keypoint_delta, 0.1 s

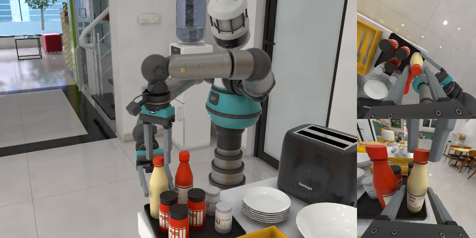R -51 495 823, 26 34 -90, -96 -1 -27, 58. L -51 396 820, 1 100 0, -85 1 52, 44. Camera 575, 0 34 94, 100 0 0

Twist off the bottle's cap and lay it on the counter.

R500501497500499501500500501 L500503500
